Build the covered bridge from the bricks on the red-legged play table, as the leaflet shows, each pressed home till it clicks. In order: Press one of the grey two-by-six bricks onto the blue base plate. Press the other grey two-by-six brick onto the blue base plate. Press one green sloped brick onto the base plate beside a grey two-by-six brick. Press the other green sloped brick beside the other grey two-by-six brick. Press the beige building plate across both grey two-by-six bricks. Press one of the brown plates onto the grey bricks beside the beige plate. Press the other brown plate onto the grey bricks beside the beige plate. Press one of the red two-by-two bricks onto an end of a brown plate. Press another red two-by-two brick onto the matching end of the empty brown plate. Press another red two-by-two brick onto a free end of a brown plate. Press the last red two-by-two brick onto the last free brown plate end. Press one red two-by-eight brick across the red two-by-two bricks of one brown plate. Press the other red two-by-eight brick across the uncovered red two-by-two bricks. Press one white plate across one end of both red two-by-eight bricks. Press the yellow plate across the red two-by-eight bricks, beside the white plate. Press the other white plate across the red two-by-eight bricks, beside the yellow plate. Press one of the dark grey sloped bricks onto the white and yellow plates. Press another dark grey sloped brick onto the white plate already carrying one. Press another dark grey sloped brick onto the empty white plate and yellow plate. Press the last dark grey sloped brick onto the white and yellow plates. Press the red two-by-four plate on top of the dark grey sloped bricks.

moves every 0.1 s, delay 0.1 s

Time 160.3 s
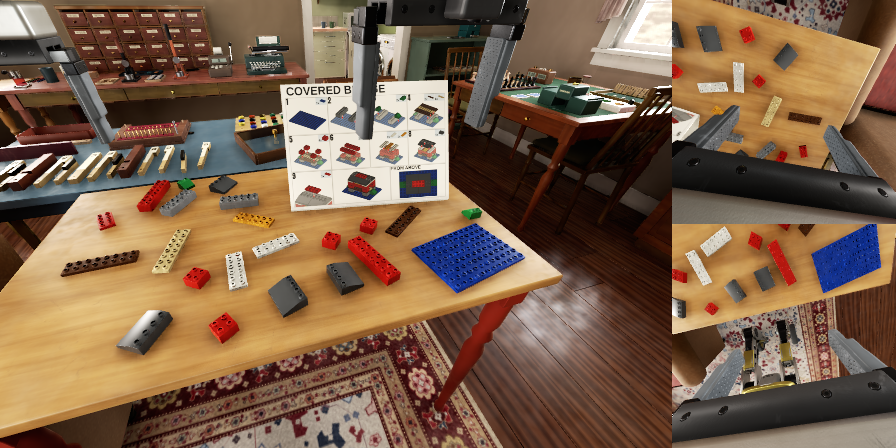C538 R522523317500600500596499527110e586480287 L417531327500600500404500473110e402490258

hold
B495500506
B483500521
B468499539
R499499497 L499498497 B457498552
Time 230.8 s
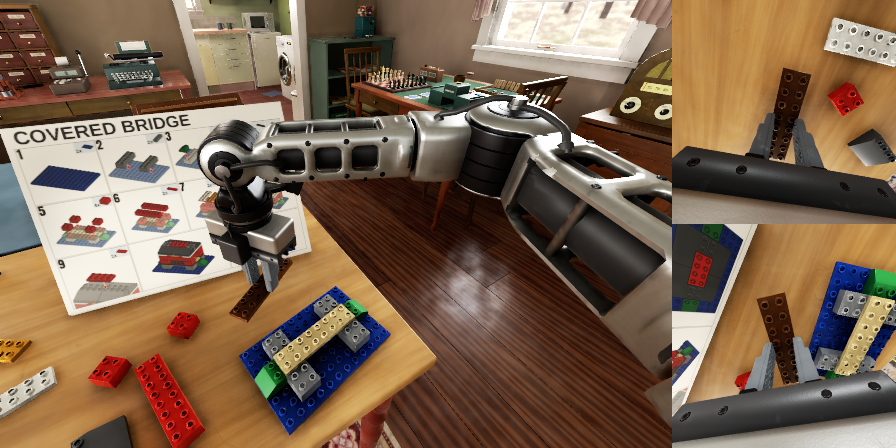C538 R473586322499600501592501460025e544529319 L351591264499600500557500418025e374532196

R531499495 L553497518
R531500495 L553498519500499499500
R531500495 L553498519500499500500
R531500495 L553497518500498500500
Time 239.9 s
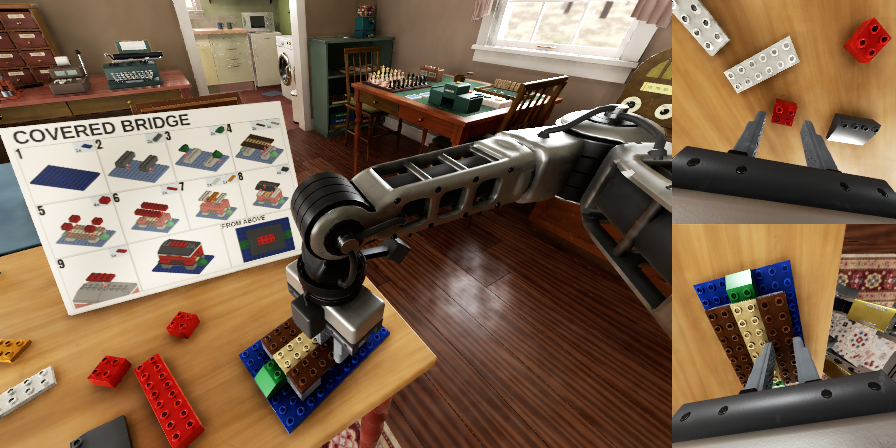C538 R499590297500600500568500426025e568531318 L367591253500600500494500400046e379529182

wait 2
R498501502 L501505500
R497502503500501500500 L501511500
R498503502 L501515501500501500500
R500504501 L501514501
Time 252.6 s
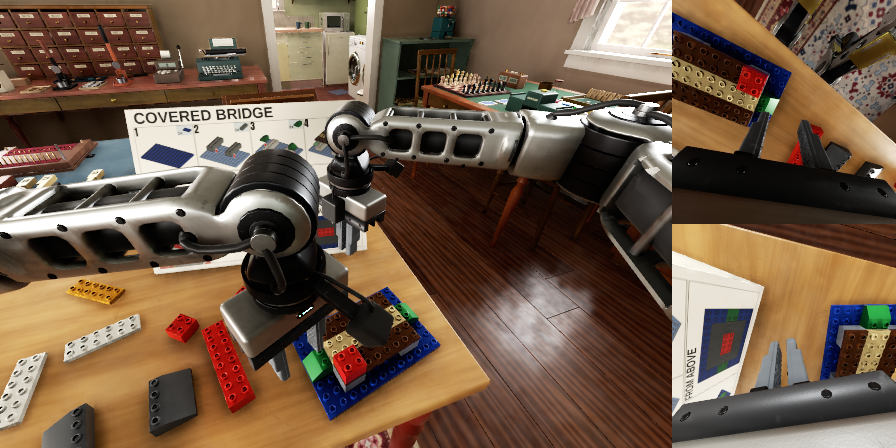C538 R506586342500600500568500426009e573530316 L489581289500600499426499433038e418536284

R493500497500498500500 L478500499500499500500
R486500494500497500500 L462500498
R482500492500496500500 L452500498500498500500
R476500490500494500500 L446500497500498500500
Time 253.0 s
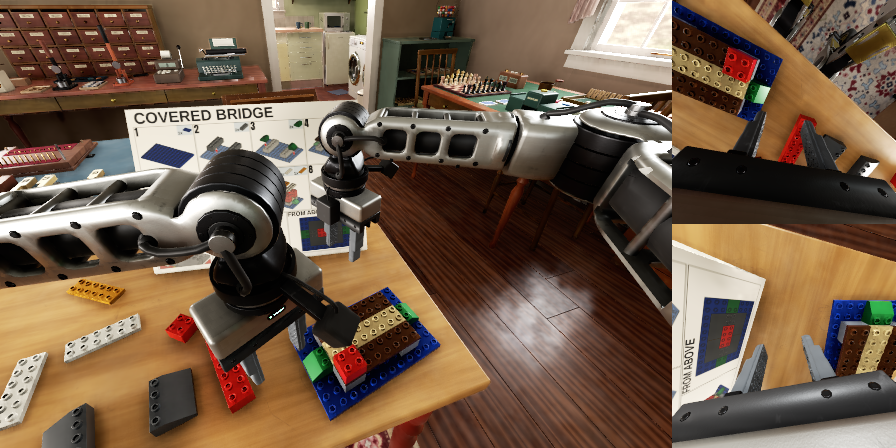C538 R503586340500600500570500428046e571530317 L480581289500600499427500432046e410537280

R473500489500493500500 L445500497500498500500
R471500488500493500500 L445500496500498500500
R471500488500493500500 L446501494500498501500
R471500488500493500500 L447502489500498501500
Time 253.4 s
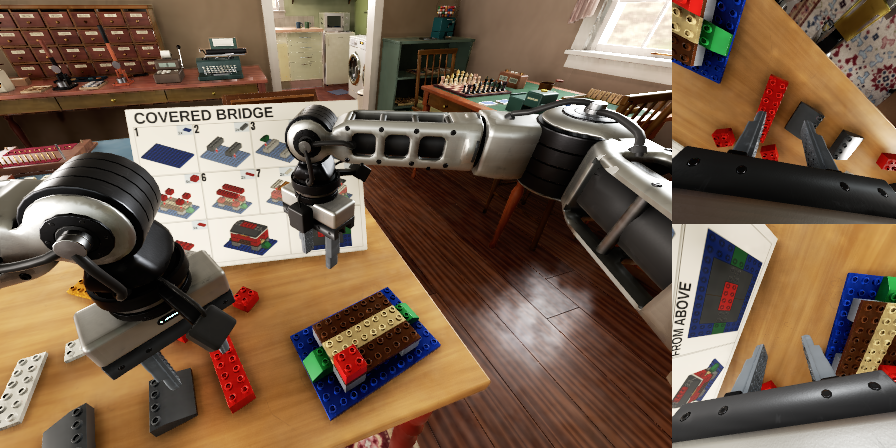C538 R490586335500600500577500436046e559530319 L454581288501600500429500430046e386537259

R472501488500493500500 L448502485500498501500
R472501488500493500500 L449503480499498500500
R471500488500493501500 L451504476499498500500
R471501488500493501500 L454504472500498500500
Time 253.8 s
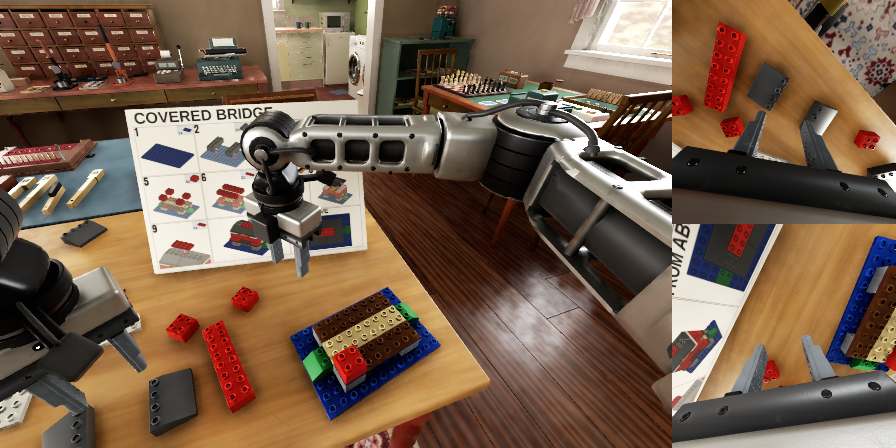C538 R480586331501600500582499443046e550530319 L435582282500600499431500428046e376537241

R472502488500493500500 L455504468500497501500
R474504489500493500500 L456505467
R477505490500494500500 L457507467500498500500
R482507492500496500500 L461509470500498500500
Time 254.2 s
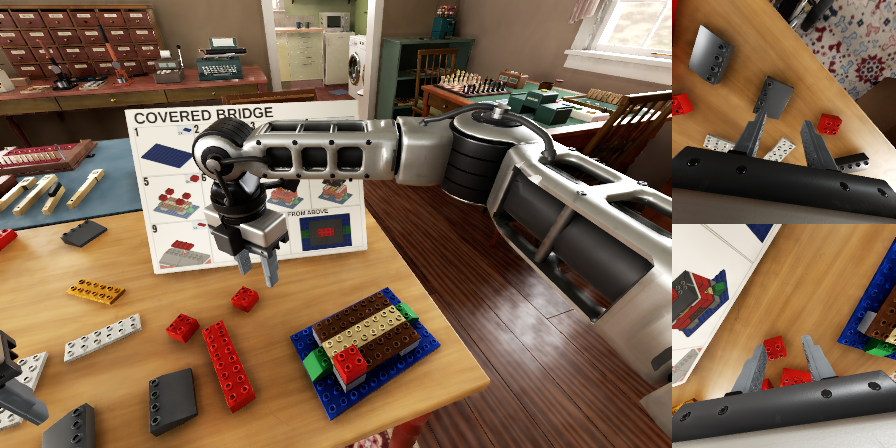C538 R466588326500600500588499453046e537531318 L413585267500600500433500426046e372533205

R487508494500496501500 L465512473
R493508498 L476513481500498501500
R497506499500498500500 L487513490
R499504500 L495508496
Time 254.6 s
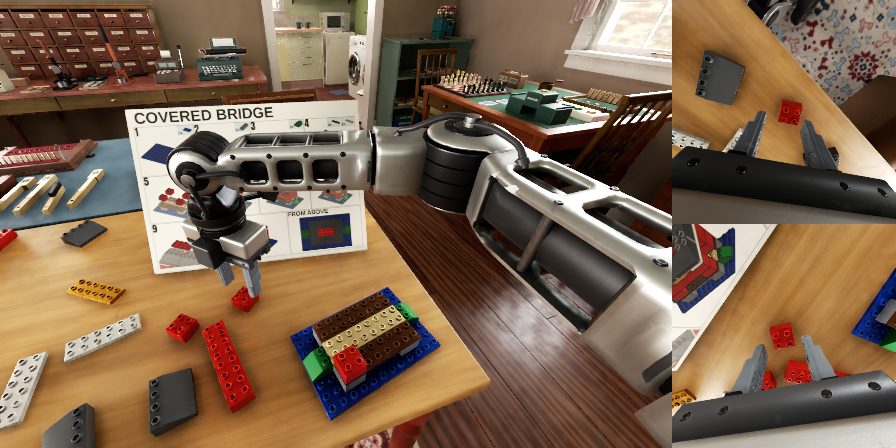C538 R462590323500600499590500457046e533533317 L401589258500600500435500424046e375530191

hold
L500500500
hold
L500501500
R500505501 L500506500
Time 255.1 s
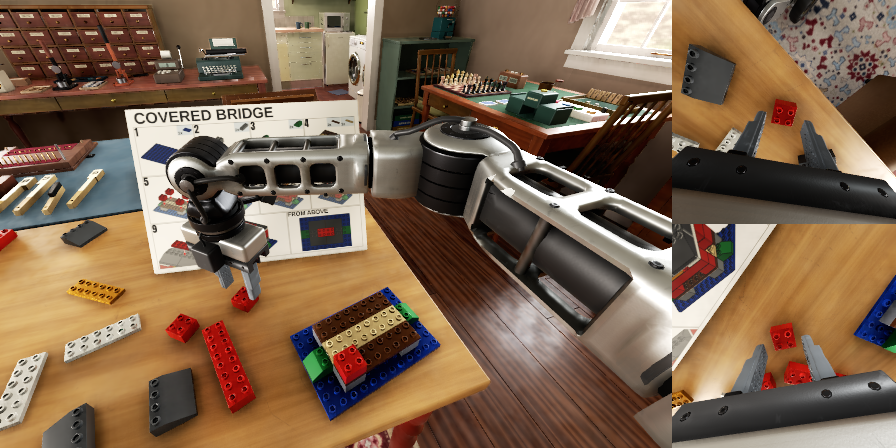C538 R461591323500600500591500458046e533533317 L400591257500600500435500424046e376529189

R500510501 L501512500499499500500
R500514500 L500515500
R500514500 L500514500
R501511500 L500510500
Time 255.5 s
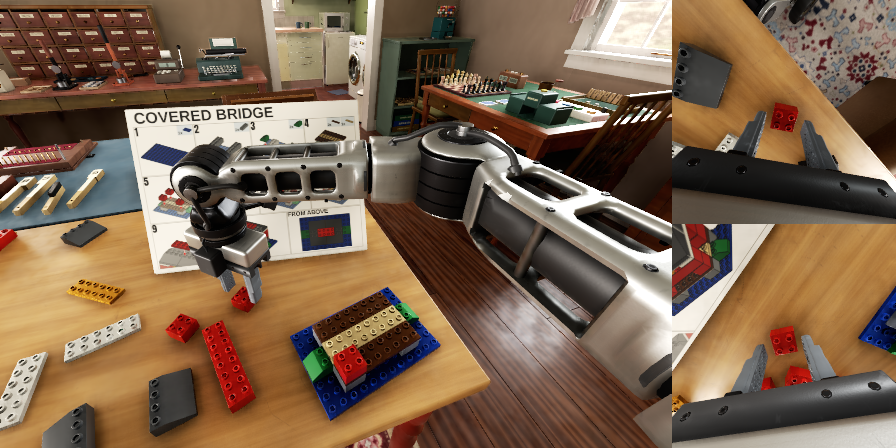C538 R461595324500600500591500458046e533535317 L400595257500600499436499423046e375530190

R500507500 L500506500
R500503500 L500503500
hold
hold
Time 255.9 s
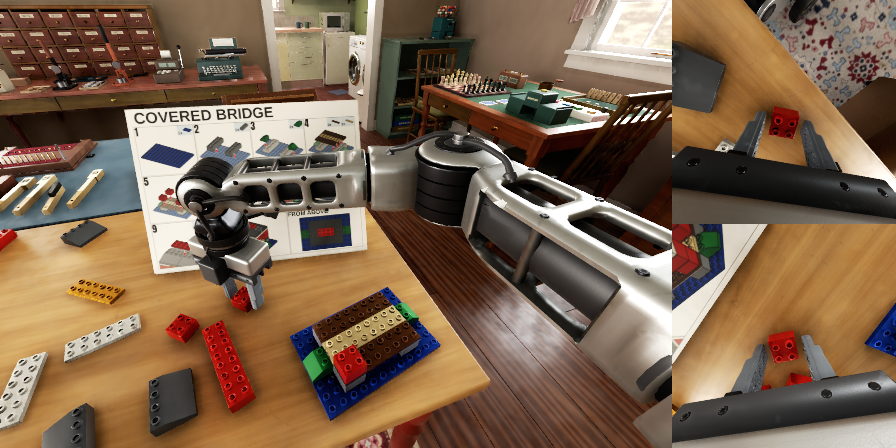C538 R461598324500600500591500458046e533537317 L400598257500600499436499423046e375530191

hold
R500500500501500500460 L500500500501500500460
R500500500501500500460 L500500500501500500460
R500500500500500500462 L500500500500500500460
L500500500499500500490
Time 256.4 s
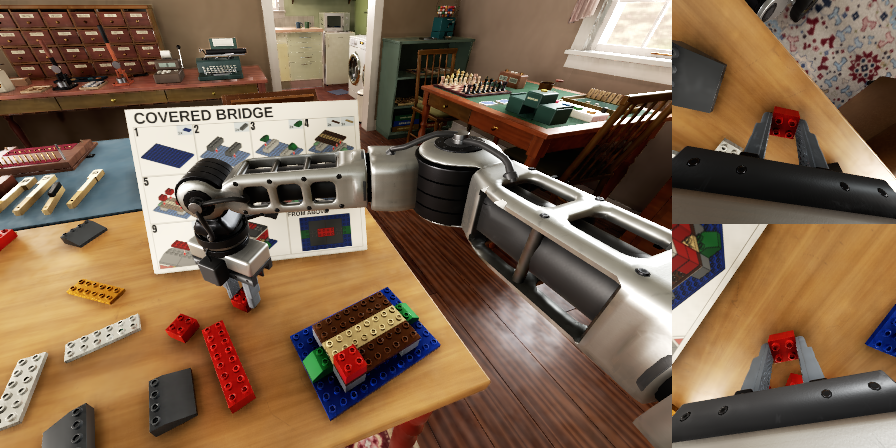C538 R461598324500600500591500458031e533537317 L400598257500600500436500423031e375530191

L500500500500500500490
L500500500500500500490
hold
hold
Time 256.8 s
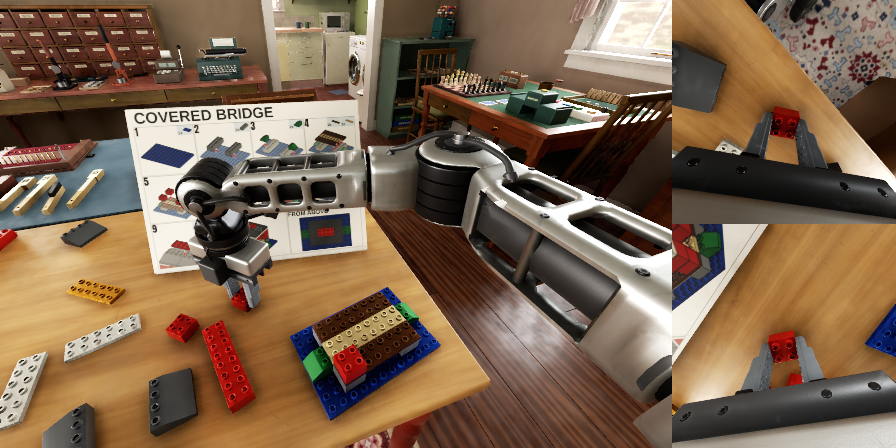C538 R461598324500600500591500458031e533537317 L400598257500600500436499423030e375530191

hold
hold
R503493499 L505492504
R509485498 L511484510500502500500
R521478498 L523481521500504500500
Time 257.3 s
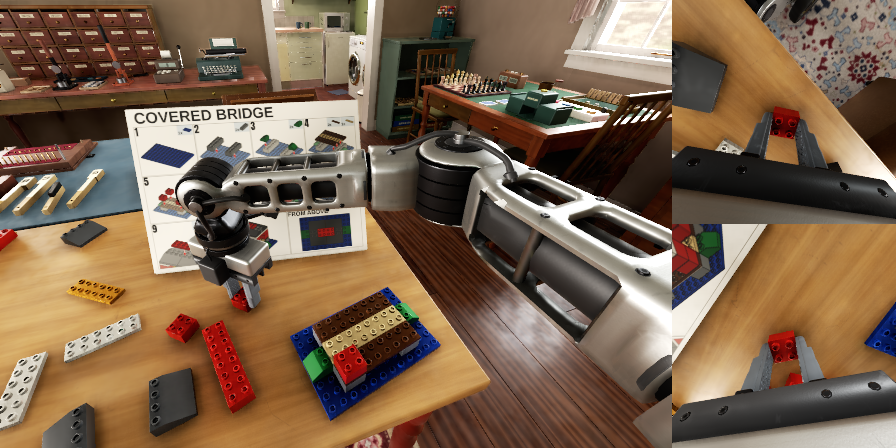C538 R462596323500600500591500458031e535535317 L401596258500600499436499423030e374531193

R532476496 L534482531500504499500
R539477494 L539485537500505500500e491514564
R542479493 L540488538500505500500e497509568
R543480493 L541490538500505500500
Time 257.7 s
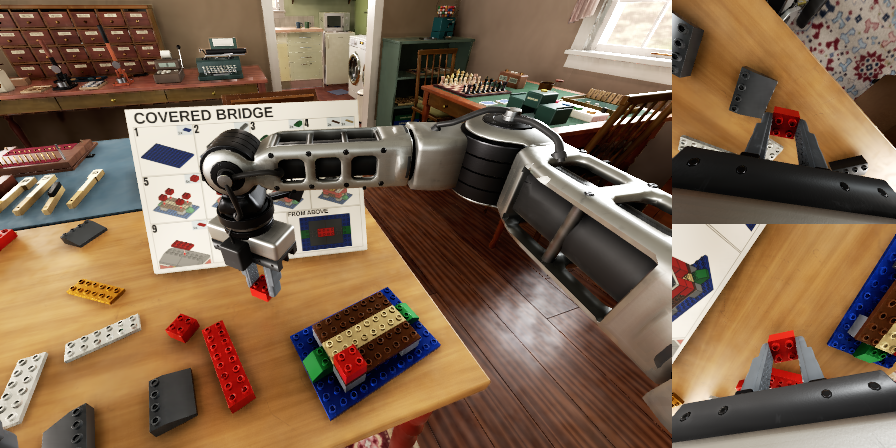C538 R474588322500600500591501458031e546531319 L413590269500600499432499427030e371535211

R544480493 L542491537500505500500
R544481493 L543492536501505500500
R544481493e543489492 L545492534501505499500
R544481493e543489489 L548493530501505499500
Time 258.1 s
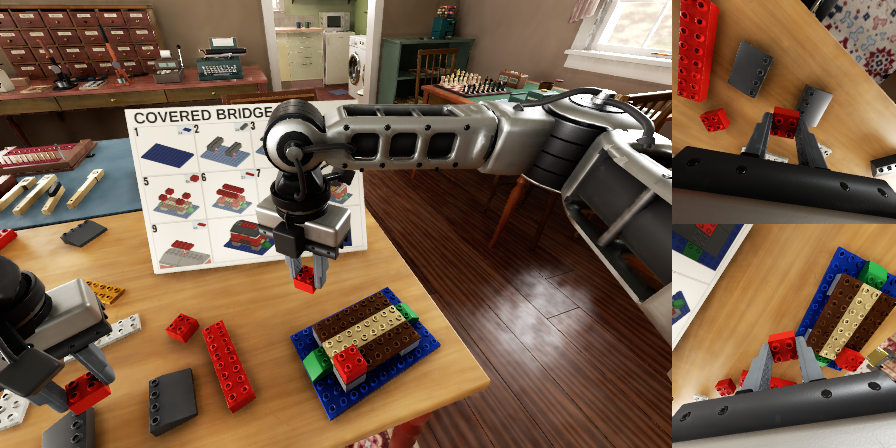C538 R495578318500600500591500458031e569526317 L433585287500600499426499433030e378538246

R544481493 L550495526500505500500
R544481493 L552497522500505500500
R544481493 L554498518501505500500
R543481493 L555499514501505500500
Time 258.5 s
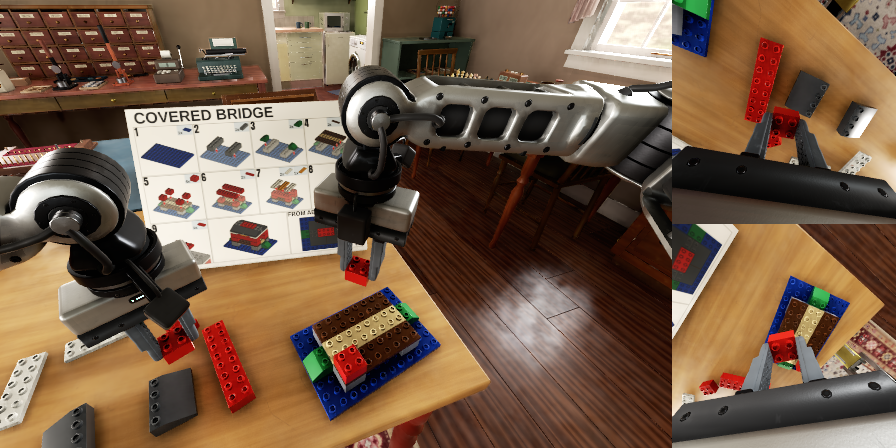C538 R513570315500600500591500458031e587523310 L455583297500600499421499438030e394539268

R543481493 L555499512500505499500
R544481493 L555500512500505499500
R543482493 L555501512501505499500
R539483494500500500500 L552504511501505500500
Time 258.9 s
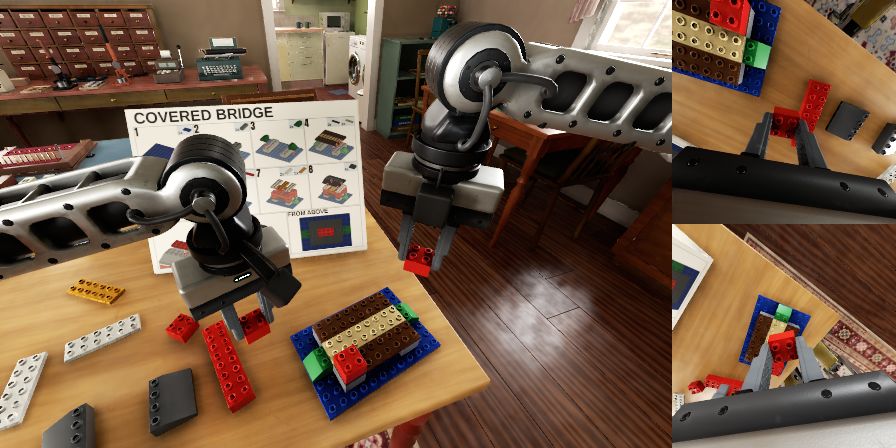C538 R532562312500600500591500458031e603523298 L479583302500600499417499445030e414538282

R534485494 L546508510500505500500
R525490496 L532511507
R515494498 L518512503501502499500
R507497499 L507508501
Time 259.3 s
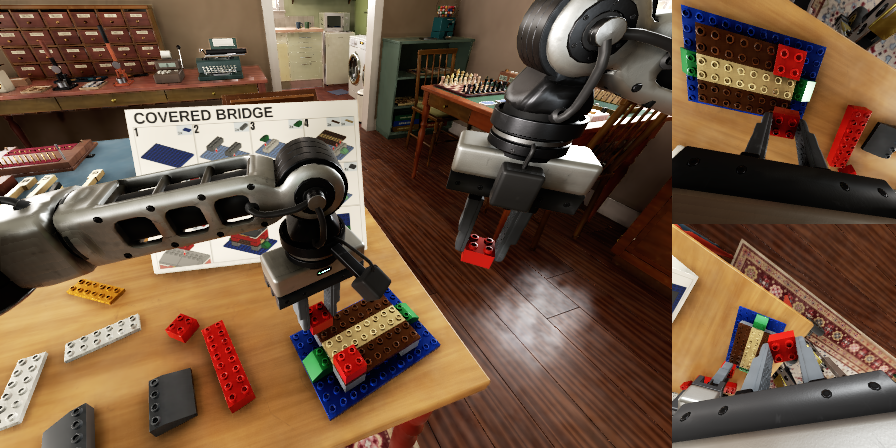C538 R545557310499600500591501458031e611524290 L496587306499600499414499449030e427540287

hold
hold
hold
L500501500
L500503500
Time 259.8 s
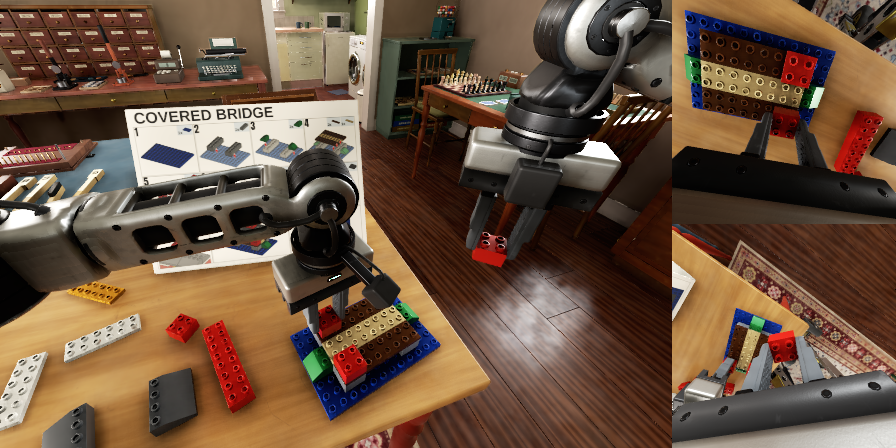C538 R546556309500600500591500458031e612524289 L497588306500600500413500450030e428540287

L500504500
L499504500
hold
L500502500
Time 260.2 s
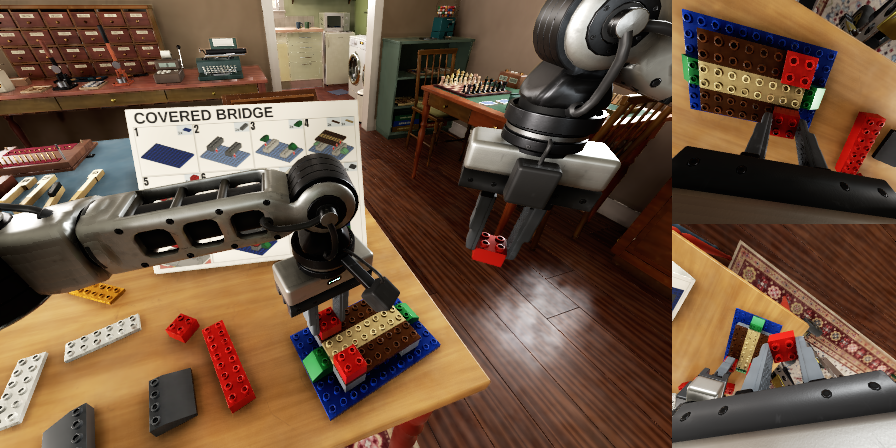C538 R546556309500600500591500458031e612524290 L497589306500600500413500450030e427541287

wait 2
L498501499
hold
L499500499
L501500499
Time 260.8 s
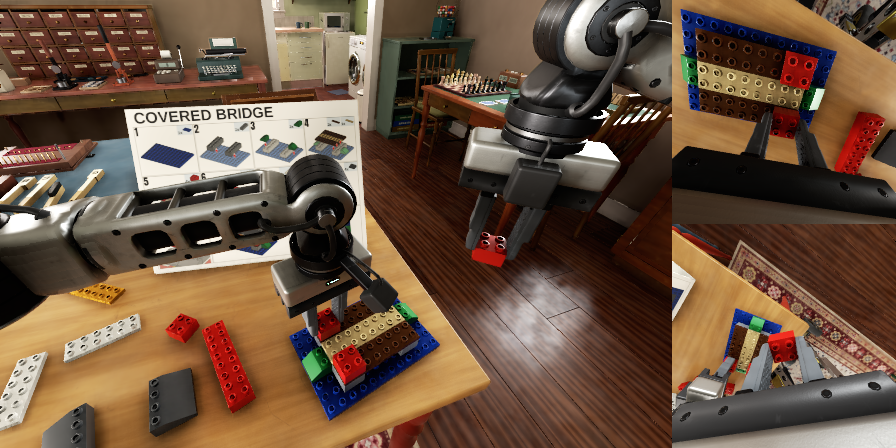C538 R546556309500600500591500458031e612524290 L496589306500600500413500450030e427541286

L502500500
L502500502
L500500503
L498500502
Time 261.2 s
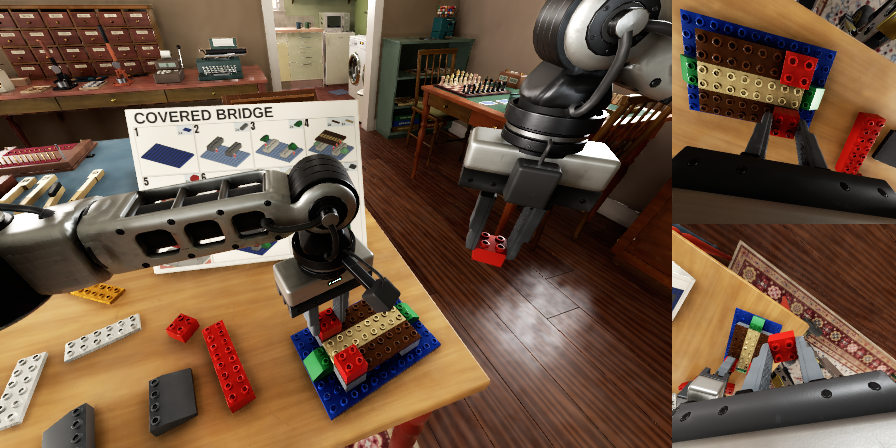C538 R546556309500600500591500458031e612524290 L497589306500600500413500450030e428541287

L498500500
L499501498
L500504498
L501507499
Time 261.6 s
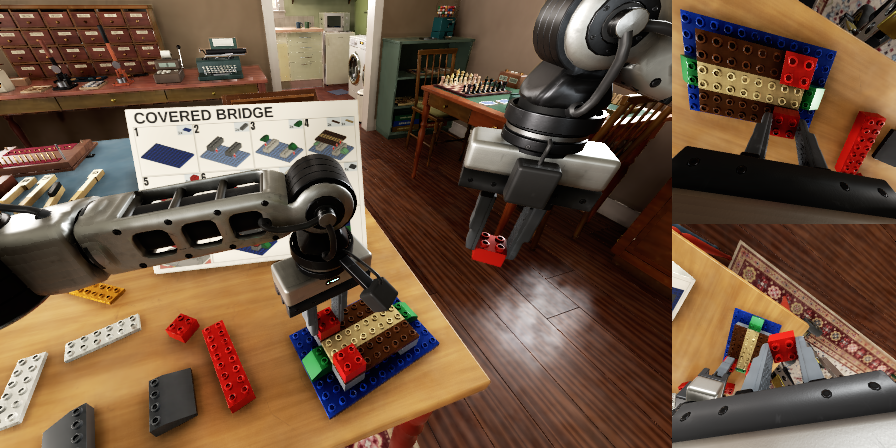C538 R546556309500600500591500458031e612524290 L496589306500600501414500450030e427541286

L501509499
L501509499
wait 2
L501504499
L501502499
L501501499
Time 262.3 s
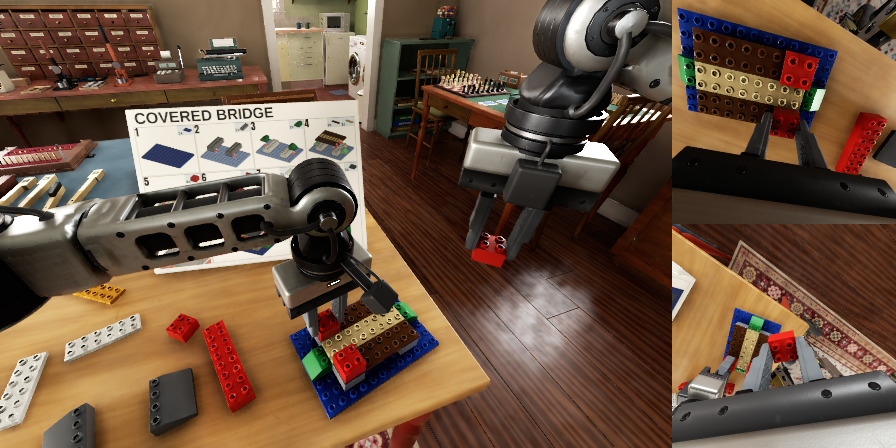C538 R546556309500600500591500458031e612524290 L496590306500600501414500450030e427541287

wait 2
R497502501500502500500 L500500500499501500516
R493506502500504500500 L500498500
R488511504500506500500e494496507 L500496500
R484515505500509500500e491496510 L499494500500499500500
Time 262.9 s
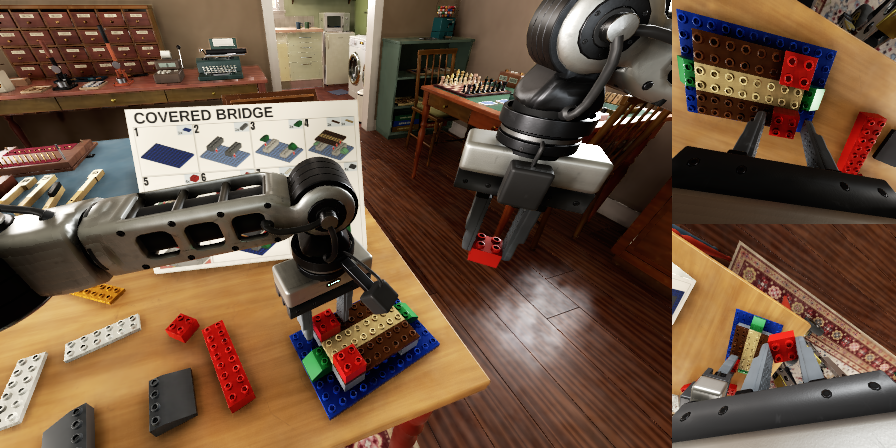C538 R544558310500600500589500454031e610524291 L496590306500600500413500451046e427541287

R481518506500511500500e488501514 L493487500500496500500
R480520506500511500500e487503515 L485480501500493500500
R479520506500511500500 L470484503500489500500
R478520506500512500500 L456493503500486500500
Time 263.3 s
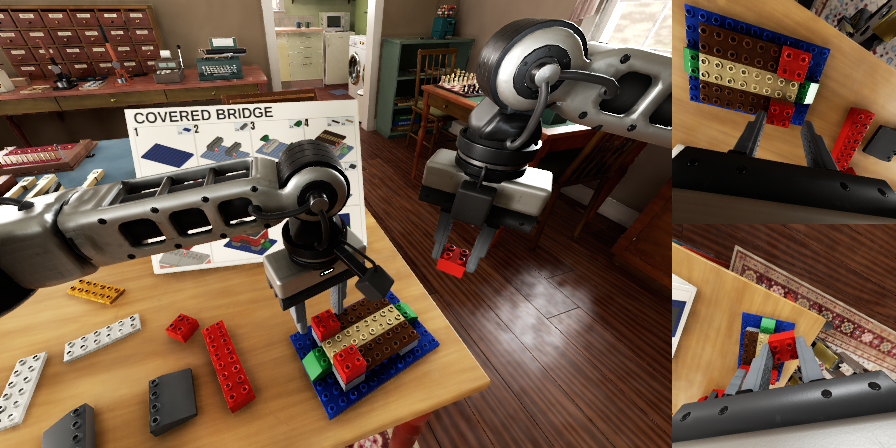C538 R536565312500600500581500441031e604524298 L492583306500600500417500444046e422538285

R478520506500512500500 L449500503500484499500
R479520507501512500500 L449503503500483500500
R480520506501512500500 L450504503500483500500
R480521506500511501500 L450504504500484500500
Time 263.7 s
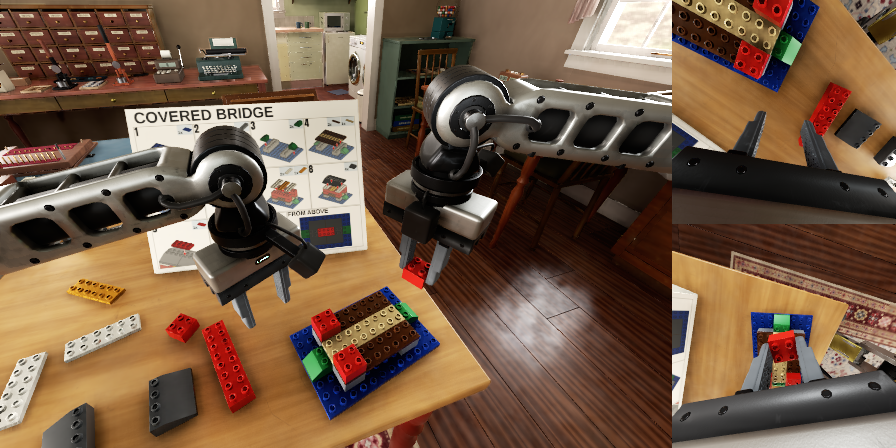C538 R528573315501600500571500429031e599525303 L473583308500600500430500428046e408538279

R481522506500511501500 L450505504500484500500
R483522505500511500500 L451507503499484501500
R487519504500510500500 L455510503499485501500
R491516503500507500500 L461512503500487500500
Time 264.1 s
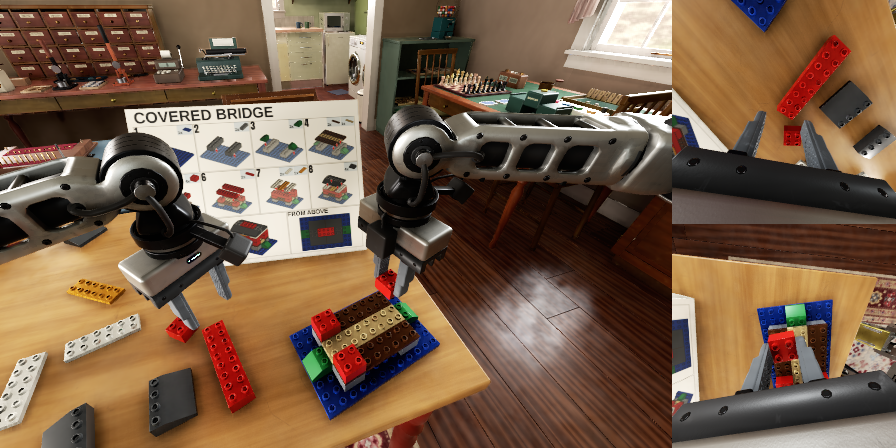C538 R519583318500600500556500417031e590529309 L450586309500600500452500412046e391540265

R495512501500505500500 L474512501500490500500
R498508500500503500500 L487511500500494501500
R500504500 L496507500
hold
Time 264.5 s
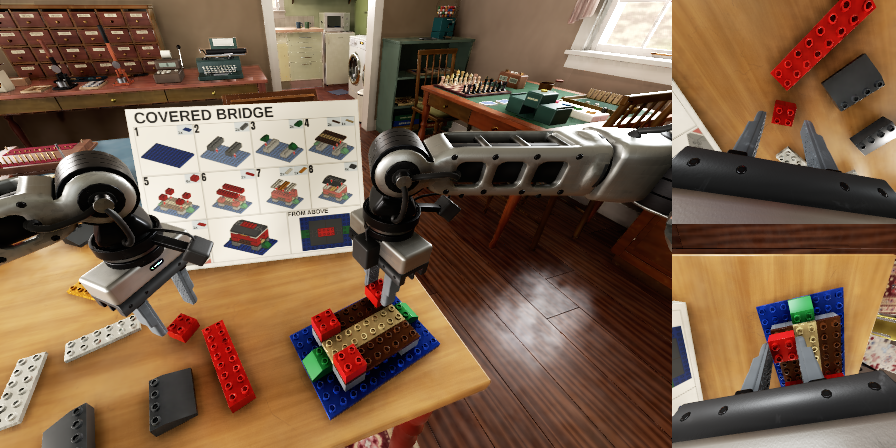C538 R517588318500600500551500414031e589531310 L440591310500600500464500407046e388542261

R500500500 L499500500500500500500
L500500500
L500501500
R500501500 L501506500500499500500
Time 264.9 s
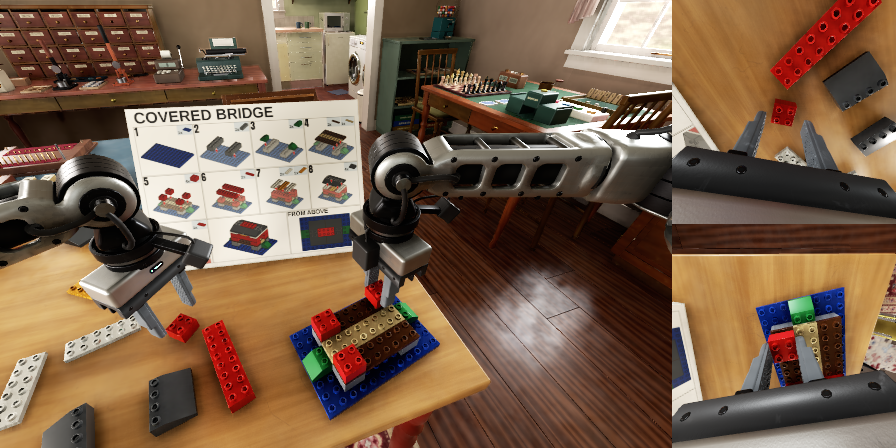C538 R517588318500600500551500414031e589531310 L440591310500600500464500407046e388542261

R500503501 L500511500
R500504501 L500514501
R500504500 L500514501
L500511500
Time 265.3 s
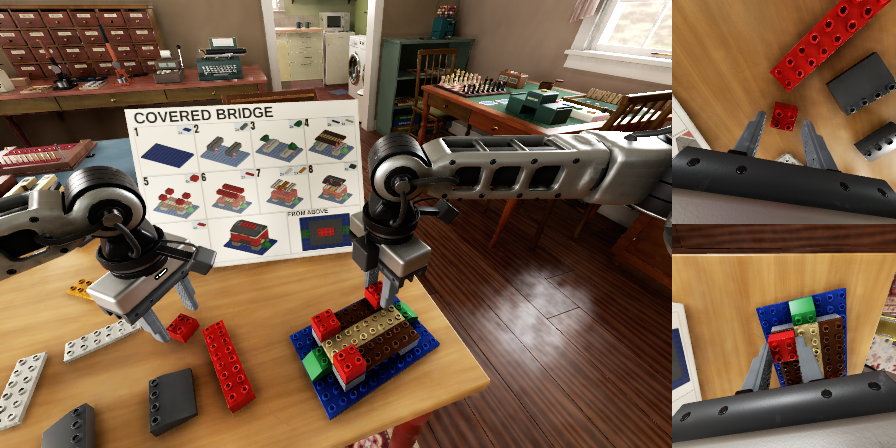C538 R517589318500600500551500414031e589532310 L440596310500600499465499406046e388544261

L500507500
hold
hold
hold
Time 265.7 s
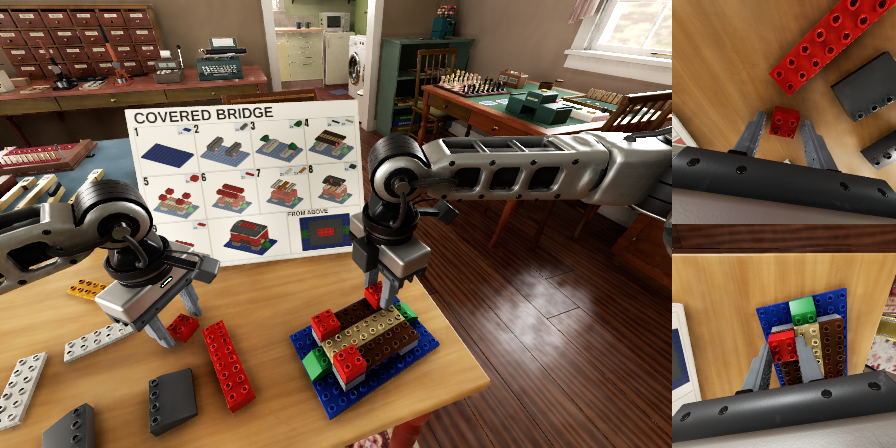C538 R517589318500600500551500414031e589532310 L440598310500600500465500406046e388545260

R499501499500501500500 L500500500500500500460
R499501498 L500500500500500500460
R500501498 L500500500500500500465
R502501498
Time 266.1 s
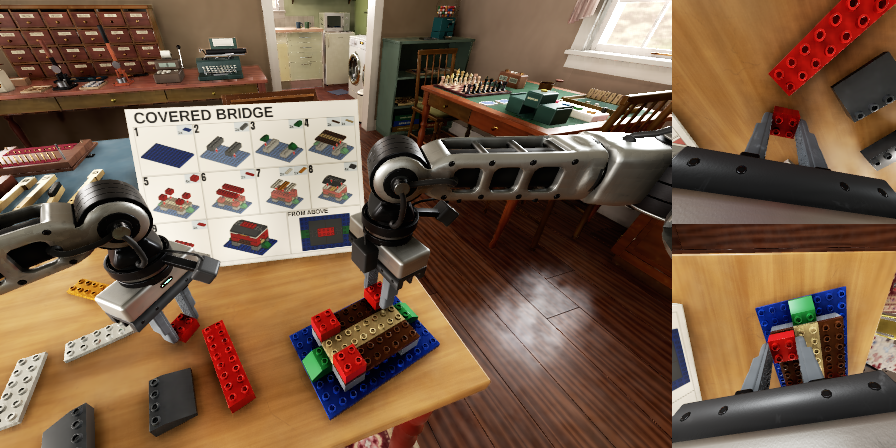C538 R517589318500600500550500413031e589532310 L440598310500600500465500407030e388545260

R503501500
R502501502
R499500503
R498500502
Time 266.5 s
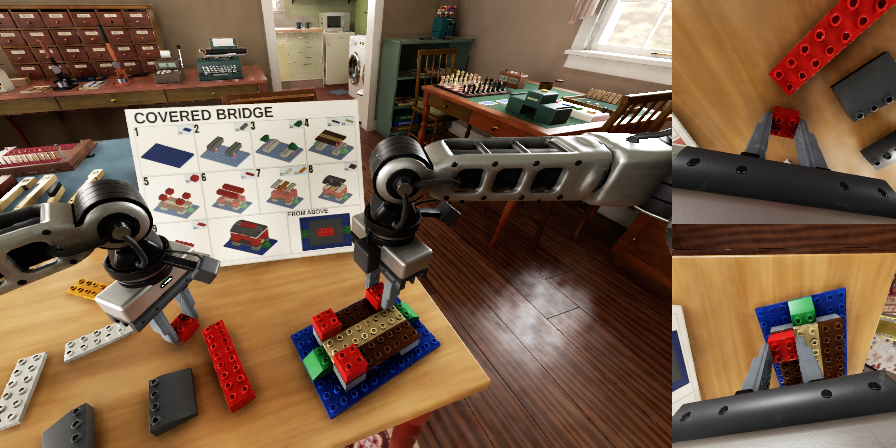C538 R518589318500600500550500414031e589532310 L440598310500600500465500407030e388545260

R498500500
R499501498
R500504498
R501507499
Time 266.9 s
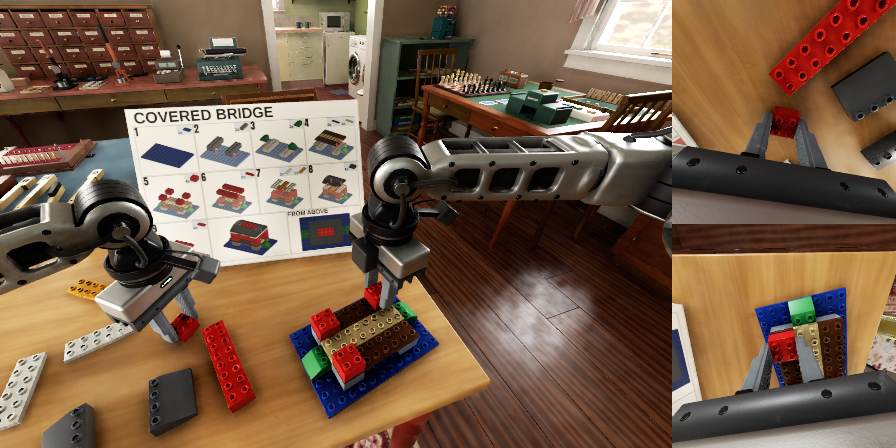C538 R517590318500600500550500414031e589532310 L440598310500600500465500407030e388545260

R501509500
R501510500
hold
hold
R501505500
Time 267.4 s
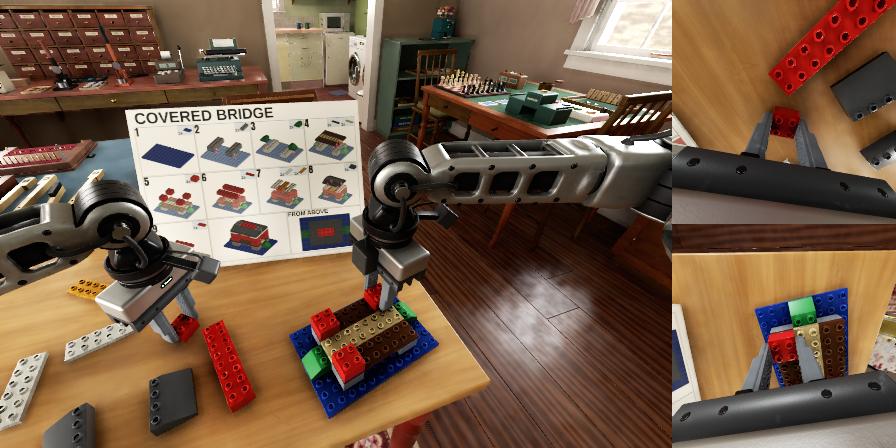C538 R517590319500600500550501414031e589532310 L440598310500600500465500407030e388545261

R501502500
R501501500
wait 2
R500500500500500500510 L501491503
R500498500500500500508 L502481508
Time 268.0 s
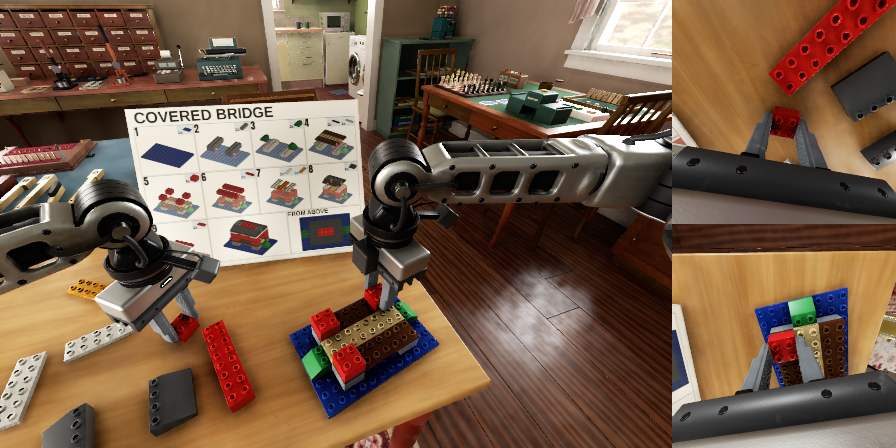C538 R517590318500600500550500414041e589532310 L440597311500600500465500406030e388544261

R500497500 L506471519
R500495500 L509465529
R500488500 L511466533
R500481500 L510470531501500500500
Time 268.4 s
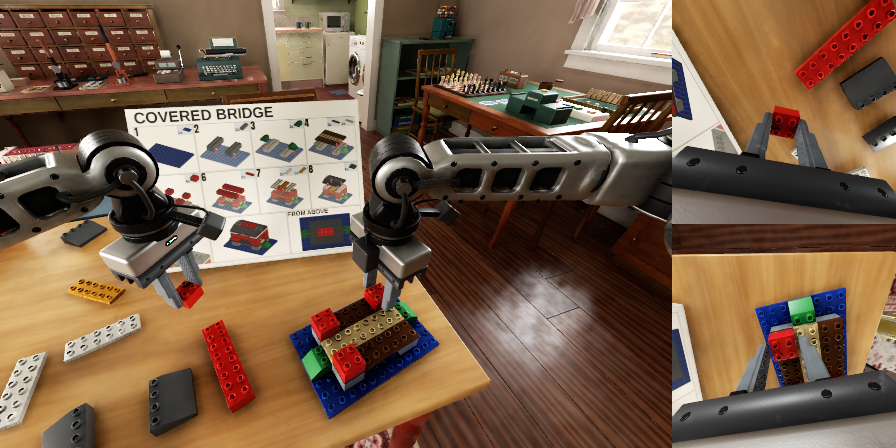C538 R517589318500600500550500414039e589532310 L443585319500600499465499407030e392540266

R500481499e501488499 L507479524
R500486499 L505487515e511489510
R500492500 L502494507
hold
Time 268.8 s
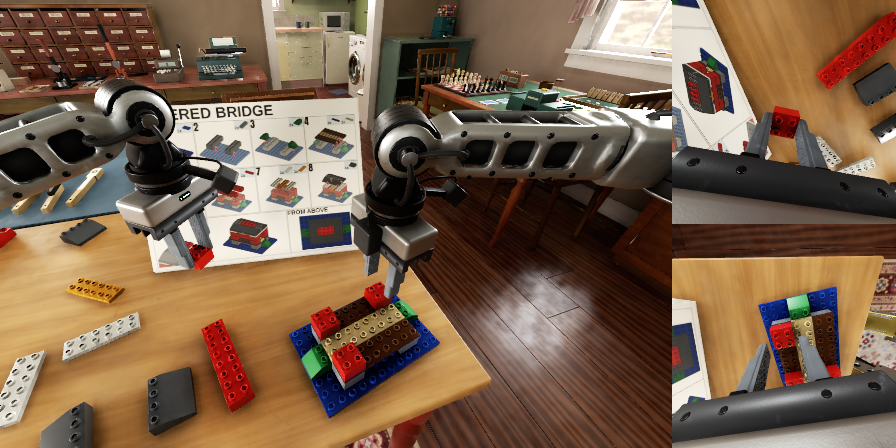C538 R517581318500600500550500414039e589527310 L446576328500600500465500407030e400534273

L500501500
hold
hold
B500500496
B500500490
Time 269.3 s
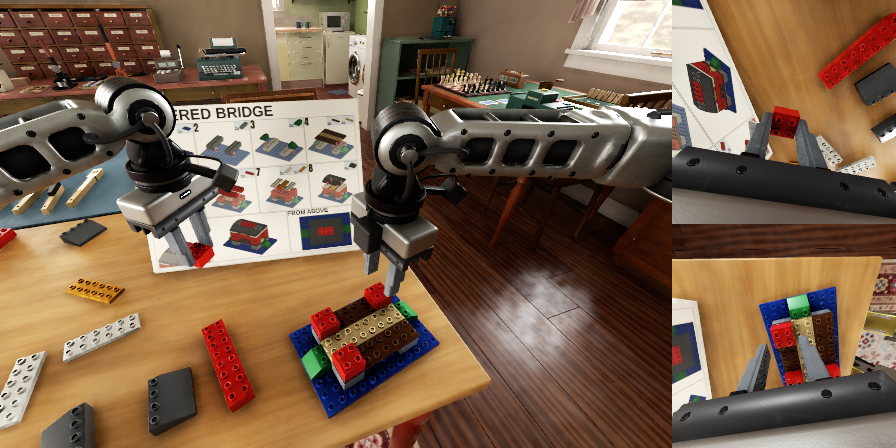C538 R517581318500600500550500414039e589527310 L446576328500600500465500406030e400533274

B500500482
B500500474
R501500500 B500500467
L501500501 B501500460
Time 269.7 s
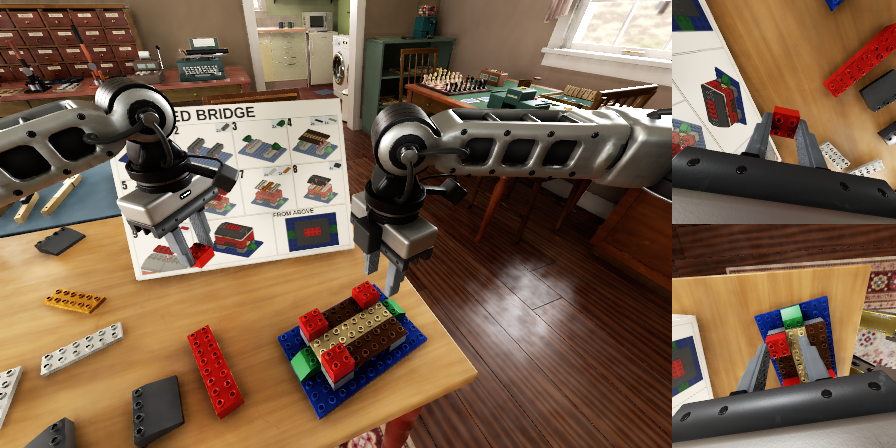C538 R517581318500600500550500414039e588527311 L446576328500600500465500406030e399533272

B501500454
B501500447
B500500441
B500500436
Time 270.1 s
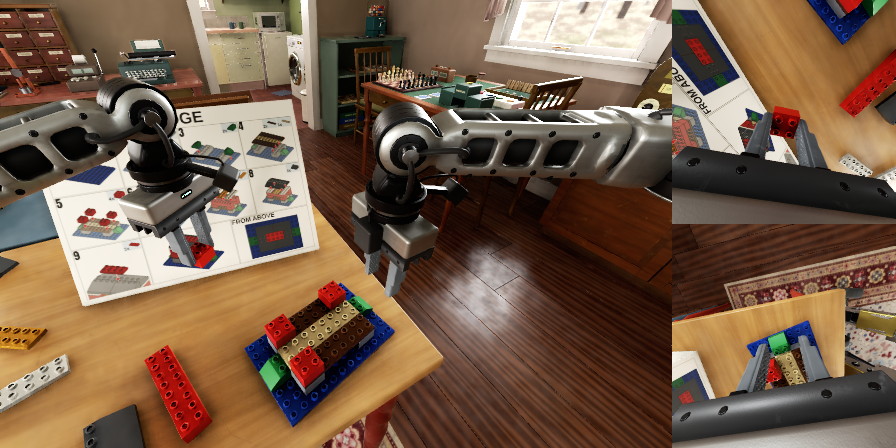C538 R518581318500600500550500414039e587527311 L446577329500600500465500406030e399533272

R501500500 L501500500 B501500432
B501500427
B501500423
B501500420
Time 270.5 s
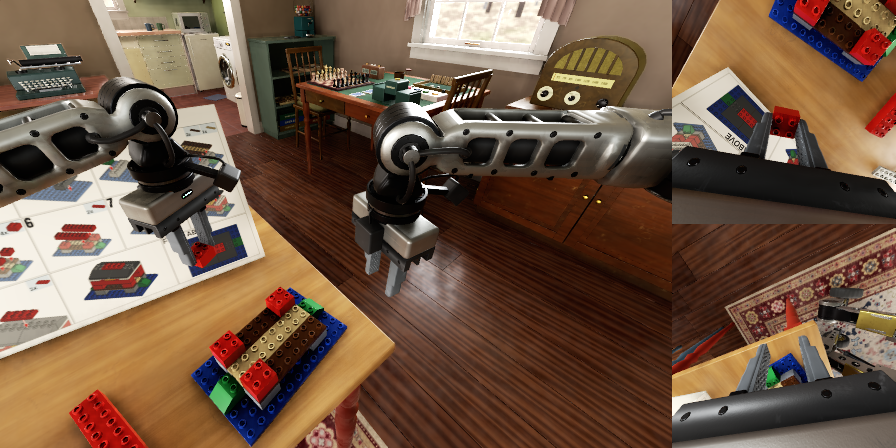C538 R518581318500600500550500414039e587527312 L446577329500600500465500406030e399533271

B501500418
B501500417
B500500416
B500500415
